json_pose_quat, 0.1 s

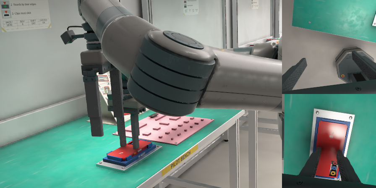R 614 -59 43, 0 0 -100, 94 -34 0, 44. L 529 322 246, 0 0 -100, 0 -100 0, 128. Camera 233 1052 476, 27 -94 -22, -96 -27 -7
{"right": {"position": [0.614, -0.059, 0.043], "rotation": [0.001, -0.817, -0.576, 0.001], "gripper": 0.044}, "left": {"position": [0.529, 0.322, 0.246], "rotation": [0.000, 1.000, 0.000, -0.001], "gripper": 0.128}}

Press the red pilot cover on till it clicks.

{"right": {"position": [0.613, -0.059, 0.036]}, "left": {"position": [0.529, 0.321, 0.246], "rotation": [0.000, 1.000, 0.000, -0.002]}}
